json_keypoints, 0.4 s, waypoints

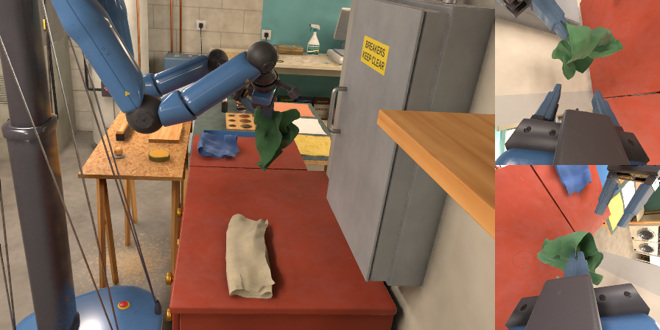R 572 -68 1160, 19 58 -80, 33 72 60, 2. L 568 70 1148, 66 -61 -45, -37 26 -89, 61. Base. Camera 418 -1292 1530, 8 91 -40, 100 -6 6
{"right": {"points": [549.1, -137.2, 1255.4, 568.0, -76.1, 1153.2, 575.5, -59.9, 1166.8]}, "left": {"points": [489.2, 143.1, 1201.9, 553.1, 80.7, 1112.2, 583.0, 59.8, 1184.5]}, "base": [0.0, 0.0, 0.000]}

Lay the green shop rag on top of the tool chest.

{"right": {"points": [549.1, -137.2, 1255.4, 568.5, -75.3, 1154.0, 575.1, -60.8, 1166.1]}, "left": {"points": [538.6, 149.1, 1211.6, 587.6, 70.0, 1125.7, 605.1, 42.0, 1199.5]}, "base": [0.0, 0.1, 0.000]}
